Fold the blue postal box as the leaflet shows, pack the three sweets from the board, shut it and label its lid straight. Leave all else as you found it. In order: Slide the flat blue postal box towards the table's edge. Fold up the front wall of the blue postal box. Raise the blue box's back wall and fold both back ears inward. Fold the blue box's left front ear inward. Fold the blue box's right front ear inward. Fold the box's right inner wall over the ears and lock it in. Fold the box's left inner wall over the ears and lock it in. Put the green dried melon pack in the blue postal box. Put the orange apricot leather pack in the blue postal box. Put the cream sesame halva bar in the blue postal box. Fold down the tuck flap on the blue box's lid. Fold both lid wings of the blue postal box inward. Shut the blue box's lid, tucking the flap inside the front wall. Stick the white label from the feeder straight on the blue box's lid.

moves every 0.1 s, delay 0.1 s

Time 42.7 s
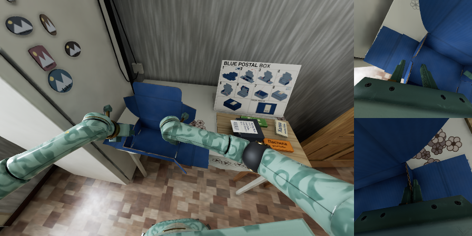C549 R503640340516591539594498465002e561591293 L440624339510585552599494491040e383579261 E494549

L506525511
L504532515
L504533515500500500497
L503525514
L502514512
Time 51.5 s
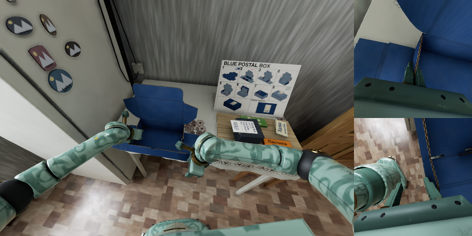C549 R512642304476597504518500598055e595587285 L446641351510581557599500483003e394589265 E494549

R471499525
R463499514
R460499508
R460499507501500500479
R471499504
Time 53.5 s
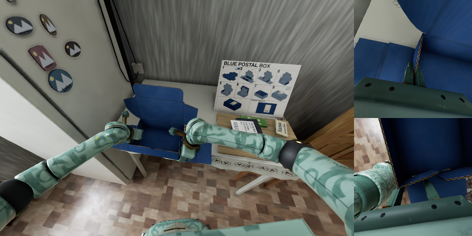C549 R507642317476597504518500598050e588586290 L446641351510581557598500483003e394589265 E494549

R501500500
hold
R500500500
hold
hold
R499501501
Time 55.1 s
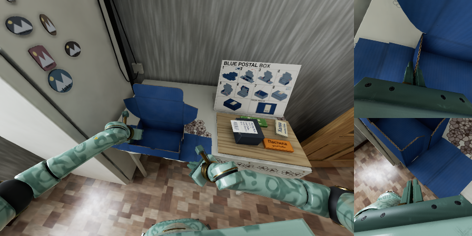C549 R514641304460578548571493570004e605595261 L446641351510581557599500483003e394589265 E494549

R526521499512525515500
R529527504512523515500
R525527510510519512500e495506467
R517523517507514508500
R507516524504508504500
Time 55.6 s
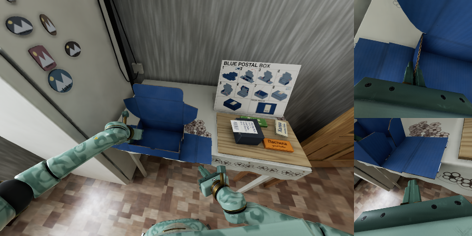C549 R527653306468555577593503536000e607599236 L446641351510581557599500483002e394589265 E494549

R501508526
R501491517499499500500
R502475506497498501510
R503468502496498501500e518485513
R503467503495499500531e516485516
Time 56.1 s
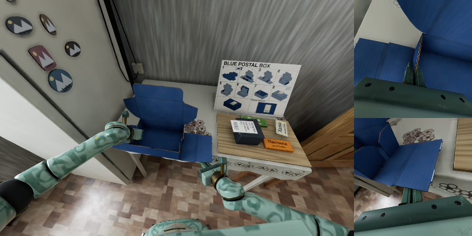C549 R528649315468555578594507533010e606599239 L446641351510581557599500483003e394589265 E494549

R505469505491503500500
R505470506487508500522
R502470507483511500500
R496472508480512501504
R488475508481512501500
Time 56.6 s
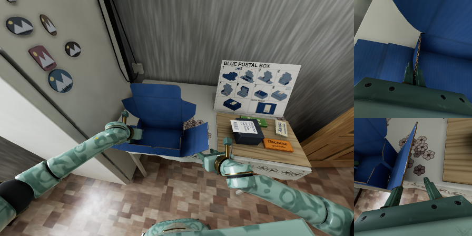C549 R530632318477571566597514519060e608596247 L446641351510581558599499485003e394589265 E494549

R479477508483512504500e454524526
R470480509487517514500e451522518
R464484510490522523504e453520506
R467493509492515525500
R473502508496504522503
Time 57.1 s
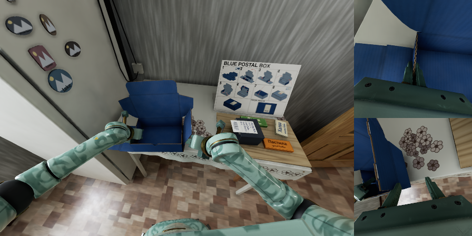C549 R516622322474581552591538486063e586608257 L446641351510581558599498485005e394589264 E494549

R476506507503501519500
R474508508507503515495
R471510509505502509500
R472511512
R479508510
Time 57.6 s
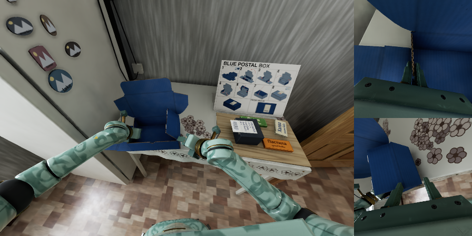C549 R506625326457569558578561486055e583610252 L442641353505581558599503487009e394589265 E494549

R485506506
hold
hold
R497505501
R504505498
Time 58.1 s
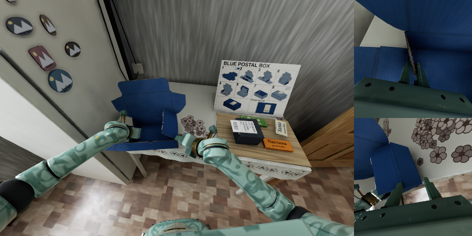C549 R504625326457569558578561485056e581610252 L442641353505581559599503488014e394589265 E494549

R511503497
R516500496499500497500
R519498496498500491500
R522496498497500486500
R523494498496500484503
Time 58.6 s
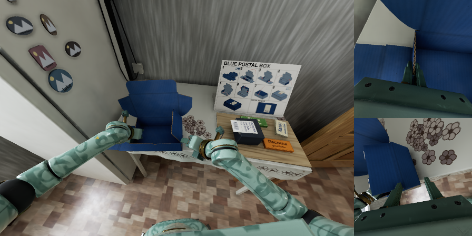C549 R512625323462574556582554485058e587609250 L445641351508581558599501486003e395589265 E494549

R522494497496500484500
R514496499498500490500
R505498500
hold
hold
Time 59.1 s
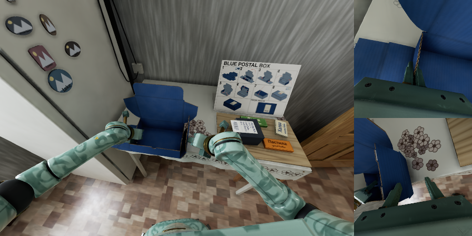C549 R520622322475581553590539483061e586608254 L446641351509581557599500484003e394589265 E494549

hold
hold
R507495512500499499500e507494511
R512491523500497499500
R506490526
R497492523500499501500
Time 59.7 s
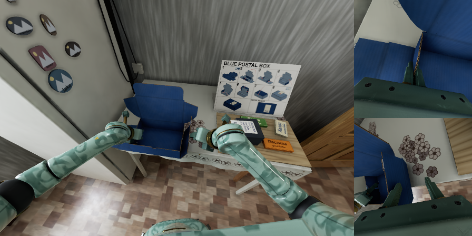C549 R523620329474582552591538485061e588606259 L446641351510581557599500484003e394589265 E494549

R490495515500500502500
R487498508500500503503
R484500504497498506500
R482502503495497509506
R480505504500500511500
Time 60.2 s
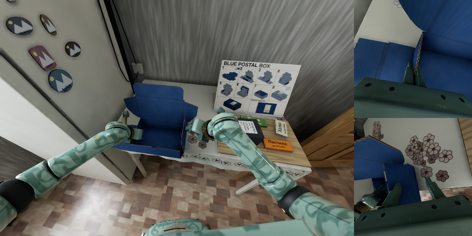C549 R517619335467581549589544486068e584606265 L446641351509581557599500484003e394589265 E494549

R477508504507503512500
R477511503508503510500
R479513502505502508495
R484513502
R489512501
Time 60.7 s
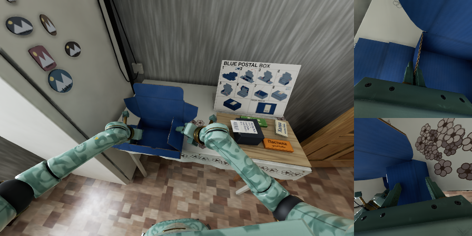C549 R505624337455570556579561487063e579609259 L446641351510581557599500483003e394589265 E494549

R494507500
hold
R499501500500500500500
hold
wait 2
R500502499500500497479
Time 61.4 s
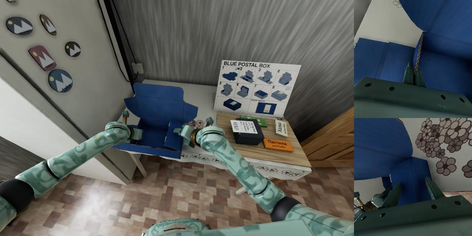C549 R503626337455569556578561487063e577610258 L446641351510581557599500483003e394589265 E494549

R501503497498500495469
R502505498493497492500
R500505499488494489494
R500508500484493486500
R500510501482493484500
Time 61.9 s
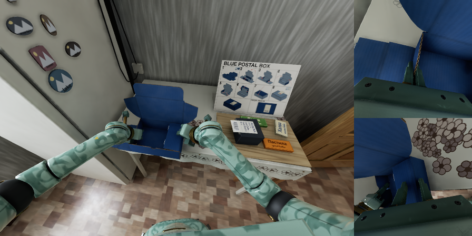C549 R504628336461579548585550486030e574609263 L446641351510582557599500483003e394589265 E494549

R499515500486495481500
R498520501491498478504
R496522501494500478500
R496519501496500479505
R497521501498500483500
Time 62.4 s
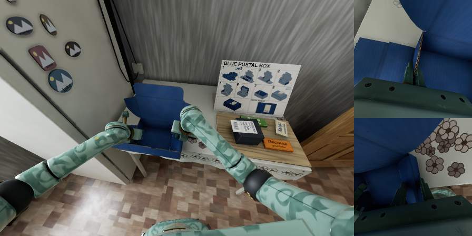C549 R503634336489596526597515484034e560604277 L446641351510581557599500483003e394589265 E494549

R498520501499500489489
R501512500499500494500
R504505499499500498462
R506502499500500502500 L501505500
R509502498500500502500
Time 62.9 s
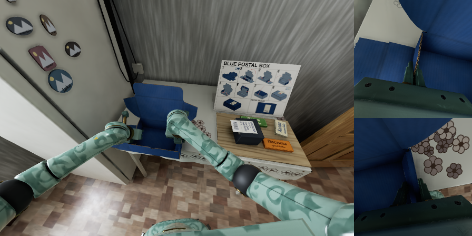C549 R503641337506597524599498483026e554603279 L446641351510581557599500483003e394589265 E494549

R508502499499500500500
hold
hold
hold
hold
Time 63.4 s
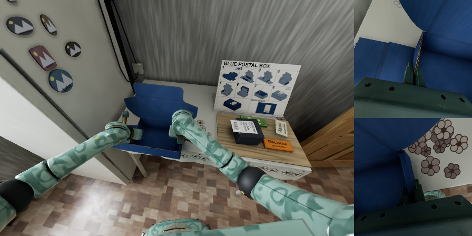C549 R505640336504597524599501483009e557604278 L446641351510581557599500483003e394589265 E494549

R501506500500500500497
R501509500
R501512500
R501515500
R501518500500499501504
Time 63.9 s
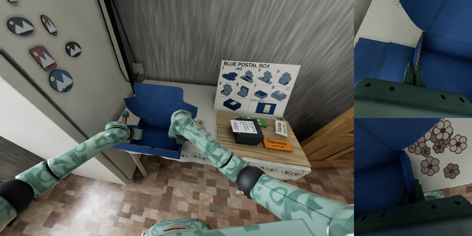C549 R505641337505597524599500483009e556604278 L446641352510581557599500483003e394589265 E494549

R501519500
R501515500
hold
R501507500e505499502
R501504500
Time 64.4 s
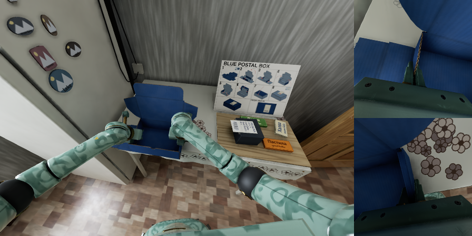C549 R506643337505597525599500483010e557604278 L446641351510581558599500483003e394589265 E494549

R500503500
hold
hold
L500500501500500500500
hold
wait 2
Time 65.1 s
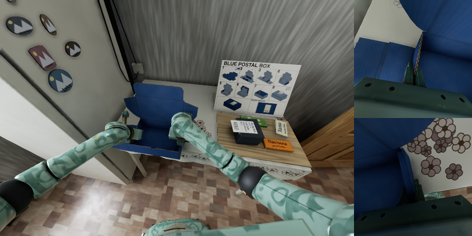C549 R506643336505597525599500483009e558604278 L446641351510581558599500483002e394589265 E494549

hold
R501503499499500501490 L500501500500500500528
hold
hold
hold
L500498498
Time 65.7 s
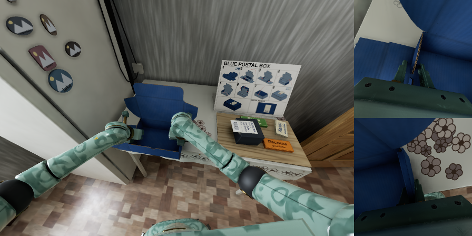C549 R506643336505597525599500483009e558604278 L446641351510581557599500483030e394589265 E494549

L498488492501500500500
L495477485
L494470480
L494465478
L495463476
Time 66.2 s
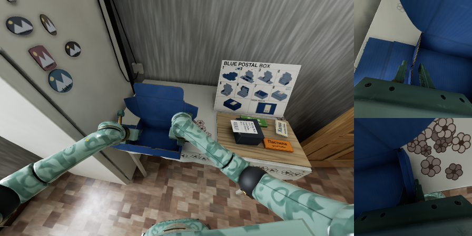C549 R506643336504597525599500483009e558604278 L444632345510581558599500483030e388586261 E494549

L491466476500500500490
L473480483
L458496488501500499482
L460513482506501498500
L469524474512501497477
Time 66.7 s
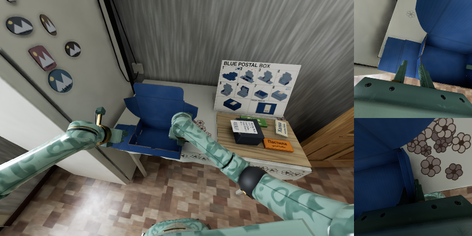C549 R506643336504597525599500483009e558604278 L433619334510580559599500483030e375576251 E494549

L474529473514501496500
L476532478514502496500
L479538490513502497500e500505473
L481542502511502497495
L484543512510501497500
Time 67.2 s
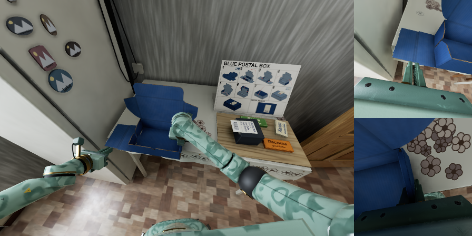C549 R506643336504597524599500483009e558604278 L417636323516563576598498480005e368573229 E494549

L488540517509501498500
L495526520
L501512524
L503505527
L503502524
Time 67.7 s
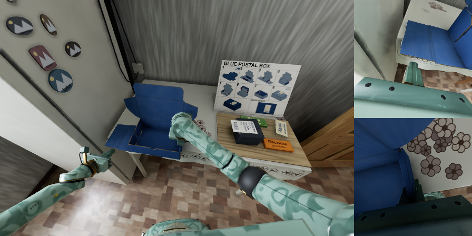C549 R506643336504597525599500483009e558604278 L412653332520553582598497478000e378587229 E494549

L502495514
L499486504499500500500
R500502500 L497477500497502499500
L496472501494503499520
L495471501492503499500
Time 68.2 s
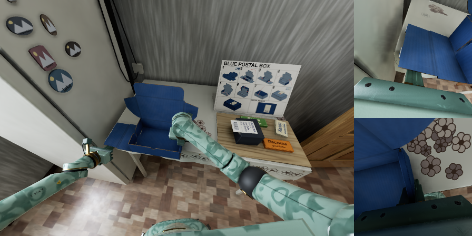C549 R506643336504597525599500483009e558604278 L413648339521555581597496477000e375583236 E494549

L495471501491503499528
L497471502490503499500
L501471502489504499516
L506472501489504499500
L513473500489504498504
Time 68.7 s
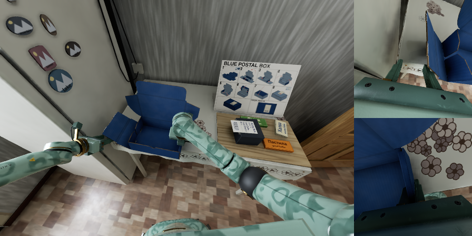C549 R506643336503597525598502482009e558604278 L411633339526567569596491473056e366560246 E494549

L521476497489505496500
L523480496490505496500
R501502499499499499500 L516489498494503498500
hold
L502499500
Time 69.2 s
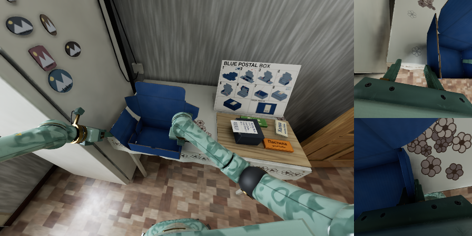C549 R506643336504597525599500483009e558604278 L419622338534576555593481469060e366551252 E494549

hold
L503497501499501499500
L514491502494504495500
L525485502489507492503
L529487502490508492500e507494519
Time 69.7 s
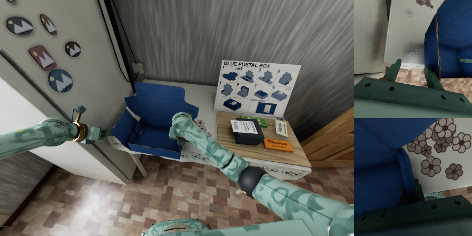C549 R506643336504597524599500483009e558604278 L422620338538577551591477467060e366550254 E494549

L527493500491504490503e507498516
L524499496487492486500e506501512
L524504494484484484500
L527511499490487484500
L527516506498493487500
